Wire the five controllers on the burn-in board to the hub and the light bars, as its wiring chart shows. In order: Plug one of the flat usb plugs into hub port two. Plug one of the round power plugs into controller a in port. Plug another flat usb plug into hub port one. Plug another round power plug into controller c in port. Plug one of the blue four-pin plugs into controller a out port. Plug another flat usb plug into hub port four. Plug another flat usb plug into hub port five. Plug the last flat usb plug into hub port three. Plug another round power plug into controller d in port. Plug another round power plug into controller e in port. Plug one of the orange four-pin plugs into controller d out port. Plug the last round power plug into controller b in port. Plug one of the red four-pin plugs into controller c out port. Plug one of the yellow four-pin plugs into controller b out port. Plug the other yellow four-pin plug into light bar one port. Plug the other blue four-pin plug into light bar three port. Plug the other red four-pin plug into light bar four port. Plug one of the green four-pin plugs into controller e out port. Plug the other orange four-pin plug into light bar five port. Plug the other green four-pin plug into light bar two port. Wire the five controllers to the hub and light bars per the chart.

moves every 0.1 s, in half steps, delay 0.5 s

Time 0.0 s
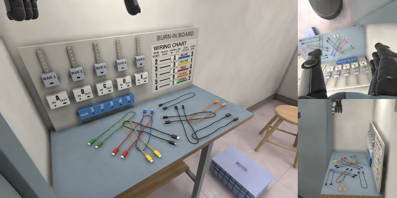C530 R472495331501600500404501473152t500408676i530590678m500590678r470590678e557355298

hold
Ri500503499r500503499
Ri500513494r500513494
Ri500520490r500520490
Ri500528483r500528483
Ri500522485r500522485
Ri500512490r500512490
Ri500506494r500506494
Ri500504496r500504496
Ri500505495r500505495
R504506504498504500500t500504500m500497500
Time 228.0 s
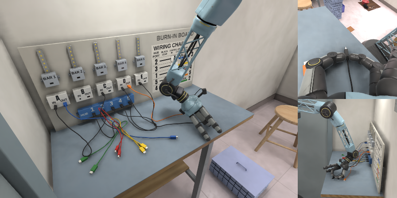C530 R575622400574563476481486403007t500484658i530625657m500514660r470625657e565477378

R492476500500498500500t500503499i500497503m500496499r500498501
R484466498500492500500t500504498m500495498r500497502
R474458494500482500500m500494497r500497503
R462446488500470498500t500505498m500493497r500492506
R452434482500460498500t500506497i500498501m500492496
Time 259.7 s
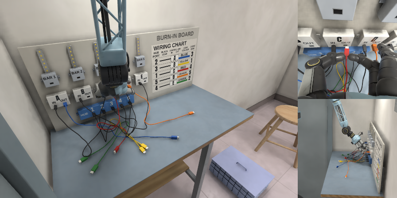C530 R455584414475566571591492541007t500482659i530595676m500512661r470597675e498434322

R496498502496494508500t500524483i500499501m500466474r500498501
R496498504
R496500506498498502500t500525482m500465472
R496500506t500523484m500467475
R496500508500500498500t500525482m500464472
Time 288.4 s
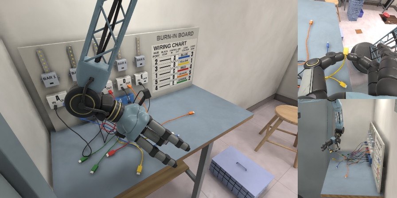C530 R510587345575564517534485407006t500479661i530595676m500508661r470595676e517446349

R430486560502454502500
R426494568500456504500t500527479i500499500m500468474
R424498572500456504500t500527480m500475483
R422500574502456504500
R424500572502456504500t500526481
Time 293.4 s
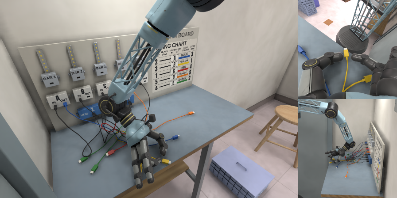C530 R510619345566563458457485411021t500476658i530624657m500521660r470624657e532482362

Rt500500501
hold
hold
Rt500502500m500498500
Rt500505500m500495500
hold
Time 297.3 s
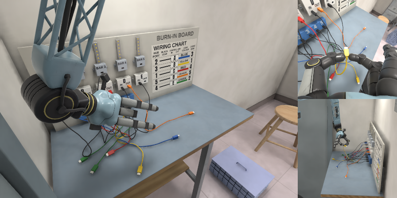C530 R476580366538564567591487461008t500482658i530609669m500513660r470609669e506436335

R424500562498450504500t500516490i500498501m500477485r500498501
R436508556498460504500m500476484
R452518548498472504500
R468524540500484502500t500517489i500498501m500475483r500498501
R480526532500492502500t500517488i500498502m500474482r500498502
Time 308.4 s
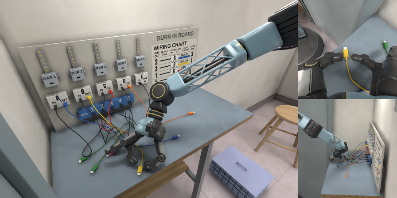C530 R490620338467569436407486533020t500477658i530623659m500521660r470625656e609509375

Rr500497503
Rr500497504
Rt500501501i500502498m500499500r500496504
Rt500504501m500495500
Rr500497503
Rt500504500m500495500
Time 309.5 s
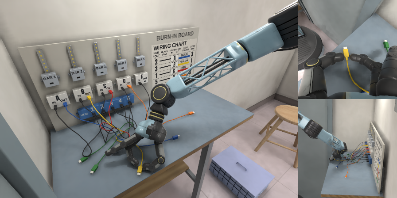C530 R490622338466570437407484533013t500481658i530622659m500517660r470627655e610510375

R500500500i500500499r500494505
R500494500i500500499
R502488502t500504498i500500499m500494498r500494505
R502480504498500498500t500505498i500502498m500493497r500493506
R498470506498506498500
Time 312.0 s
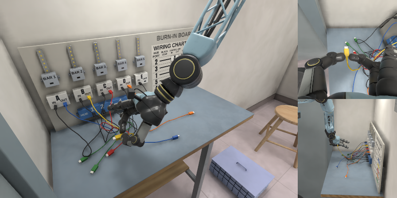C530 R478585341429569485467487594008t500482658i530614666m500513660r470609669e588443381

R408460544500554498500t500515490m500477485r500498501
R410460542500552498500
R412460540500550498500t500516490i500503498m500476484r500498501
R414462538500548498500
R416462538498548498500t500517489m500475483r500498501
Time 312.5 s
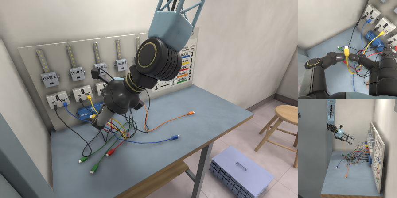C530 R459573351431570519514488598007t500482659i530611668m500513660r470607670e556424368

R418464538498546500500e426498434
R418464538498546500500t500517488m500474482r500498502e438518454
R416468540498546498500t500518488i500499500m500473481r500498502e440534462
R420476540498542498500
R434494536498532500500t500519487i500499501m500472480r500498501
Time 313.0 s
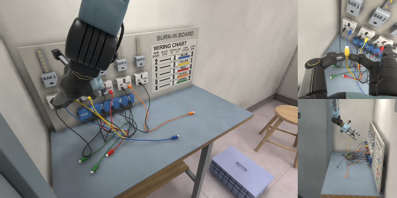C530 R434562365449571549561489579007t500483659i530612668m500513660r470604671e530415348

R452508534500520500500i500494503
R470520532i500492505r500498501
R480522526502504502500t500516489i500494504m500475483r500496502
R488518518i500493504
R492508510i500495503r500496502
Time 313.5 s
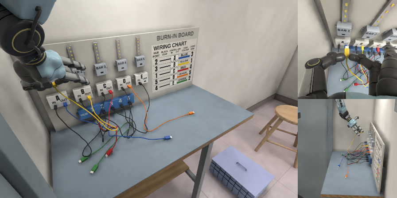C530 R413554376473573563587490549007t500483659i530611668m500513660r470602673e514419336

R498504506500498500500t500513491m500480487r500495502
R500502502t500511493i500497501m500484490
hold
hold
Ri500498501
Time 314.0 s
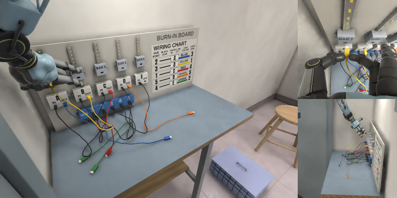C530 R406558383478572565590490542007t500483659i530602673m500513660r470598675e508430335

Ri500497501
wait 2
R498500502498500504500r500501499
R494500504494500508500
R494500506492498510500
R494500508494498510500
R496500508496498508500
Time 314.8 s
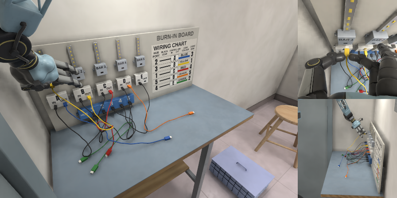C530 R406558384477572565590490543007t500483659i530595676m500513660r470594677e508431335

R496500506
R496500506
R496500506
R496500508502504498500
R494498510502508494500t500513491m500480488
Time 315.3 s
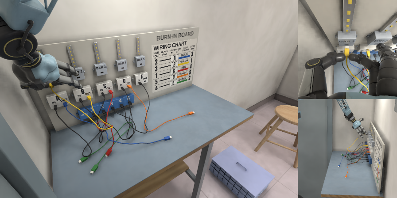C530 R405559385472573562590497544007t500483659i530595676m500513660r470594676e511431338

R494498508502506494500t500515490m500477485
Rt500517489m500474482
Rt500519487m500471479
Rt500521486m500468476
Rt500522484m500467474
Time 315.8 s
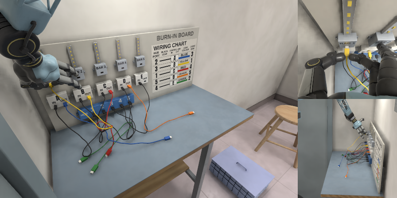C530 R404559386472574562590499543007t500483658i530595676m500513660r470595676e510432338

hold
hold
hold
hold
R500498514
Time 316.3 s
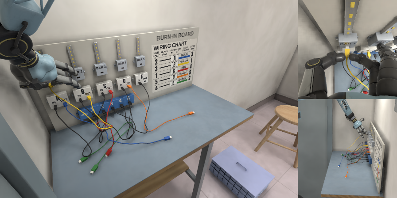C530 R403559386475574563591496541007t500483658i530595676m500513660r470595676e509433337

R502498520
R500498524
R496500524502502500500
R494500522502504500500t500521486m500466473
R494498522502506500500
R496498518502506498500
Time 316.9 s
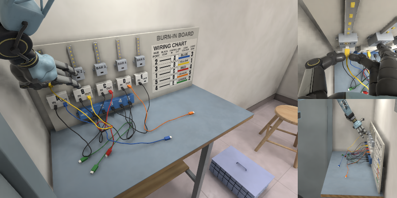C530 R403559386475574563591496541007t500483658i530595676m500514660r470595676e509433337

R498500518502504498500
hold
hold
R502500510
R506500504
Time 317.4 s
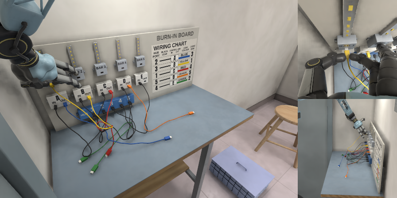C530 R403559387476574563592496539007t500485656i530595676m500515662r470595676e508435337

R508500498
R510498494t500518489m500464470
R506498490t500515492m500463467
R502500490t500506504i500498501m500471475r500498501
Rt500502507i500493503m500476481r500493503
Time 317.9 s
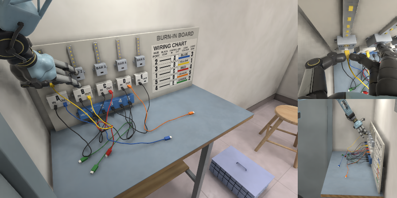C530 R403559388478574564592494538007t500485656i530595676m500515662r470595676e508435336

Rt500500508i500492503m500480485
R502498500t500498509i500496501m500482487r500496502
R504498502500502500500t500499507i500502499m500480485r500502499
Rt500502506i500505498m500477481r500504498
Rt500504504i500505498m500472477r500505498
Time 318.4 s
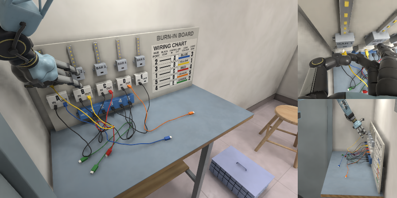C530 R405559386478573564593495538000t500498644i530595676m500508662r470594676e508434336

R500500500t500506503m500469474
Rt500506502i500502499m500468471
Rt500504504i500503499m500472476r500502499
R502498500t500500507i500497501m500478482r500496502
Rt500498508i500491503m500481485r500491503
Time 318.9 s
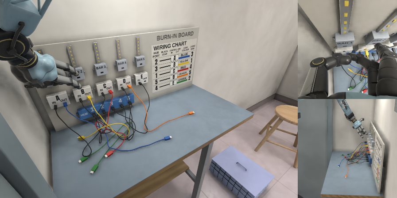C530 R405559386479573565593495537000t500499646i530591678m500509663r470591678e508433336

Rt500496508m500485488
Rt500494509i500491503m500489491r500491503
R500500500t500492509i500492503m500491492r500491503
Rt500491510i500495502m500495494r500495502
Ri500512496m500495495r500512496
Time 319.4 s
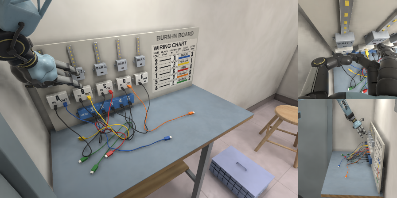C530 R405559386479573565593494537000t500501646i530594676m500508664r470594676e508433336

Rt500493508i500517493m500494494r500518493
R510500504500502500500t500491508i500518493m500496494r500518493
R524502508498506498500t500485509i500517491m500503495r500520489
R544508506496510496500t500479509i500521488m500510495r500526484
R562516496494516494500t500480508m500511497r500523484
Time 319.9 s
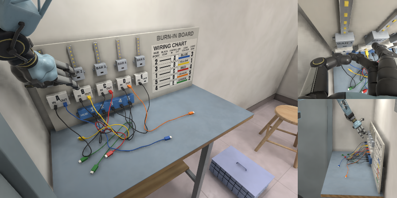C530 R405559386479573565593494537000t500498647i530581681m500510665r470580681e508433336

R574528478492520494500t500488503i500515490m500510500
R580538460492520494500t500494501i500511491m500505500r500505495
R582546446490522492500t500498500m500501499r500505496
R584550440490524492500r500503497
R584554436490524492500i500505496r500505496
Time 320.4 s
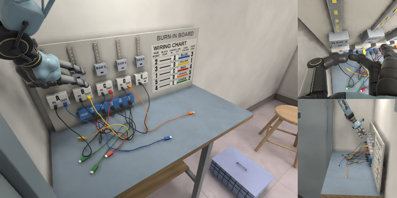C530 R410560387482574564594494533004t500487655i530607670m500514661r470610668e510432337

R584554436490524492500i500505496r500502498
R582552438488524494500r500501499
R576548440488522494500i500501499
R564540450492518494500
R548532462494514496500
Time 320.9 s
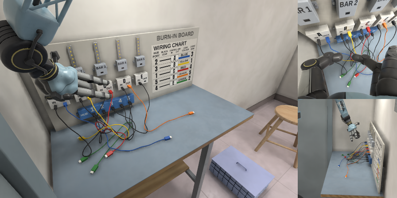C530 R431570376498580560598490515025t500475657i530620661m500523660r470623658e512431339

R530520476494508498500
R516510490496504498500
R508504496
hold
hold
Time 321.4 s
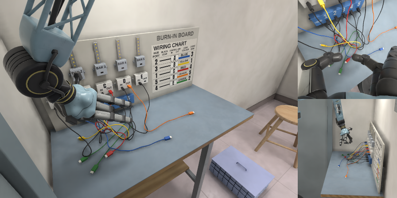C530 R452583361513584552599487497025t500475657i530623658m500523660r470624657e512433341

hold
R496504502498510502500
R490508504494522502500t500502500i500500499m500497499r500499501
R482514508492536504500t500501500i500501499m500499500r500501500
R478518512490548506500t500502500i500501499m500497499r500499501
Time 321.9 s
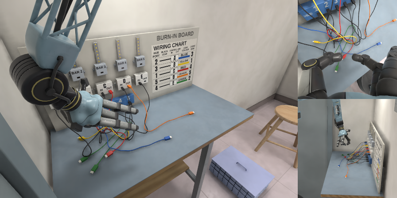C530 R457586357516585550599485493025t500475657i530623658m500523660r470624657e513435341

R476522512488554510500t500500501i500503497m500500501r500500499
R474522514490556510500i500505496
R474522514490556512500r500504497
R474522512492556514500i500504496
R476522514494554514500i500501499r500504496
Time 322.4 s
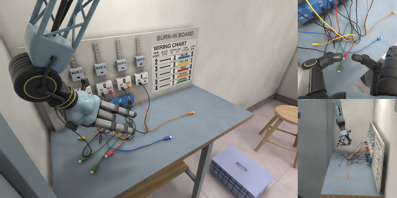C530 R455588358522587544597486479022t500476657i530621660m500521659r470625657e513439343

R478524516494550512500r500501499
R476528520496542512500
R478532522498532510500
R478534526500524508500
R478534528500520506500
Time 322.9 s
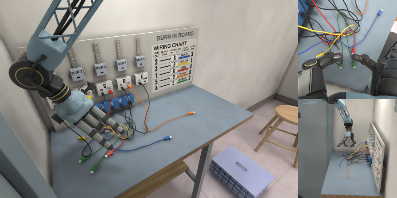C530 R448593361530592523578490438022t500476658i530624657m500521660r470623659e514453347

R482530524500514504500
R486524518500510504500
R492514512502506504500
R498506508
R498500504
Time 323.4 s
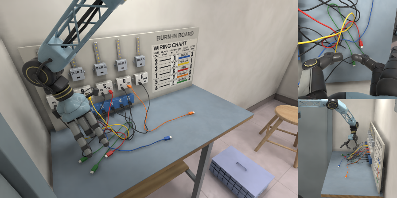C530 R441602366527596507546494411022t500476658i530625657m500521660r470625657e514466348

R500500500500500500500
R500500500
hold
Rt500501499m500499499
R500504504m500499500
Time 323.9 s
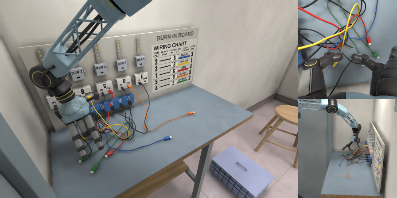C530 R438607370525597505538495408022t500476658i530625657m500521660r470625657e513474347

R498510508t500501500
R496518512t500501500
R498522512
R498524512
R498522508
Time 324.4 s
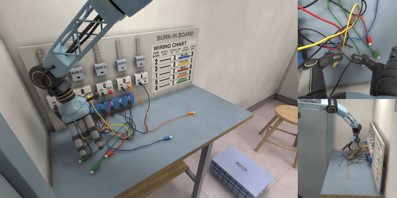C530 R438607371526597505538495408022t500476658i530625657m500521660r470625657e513474347

R500522504
R500518504
R502512502
R502506502
hold
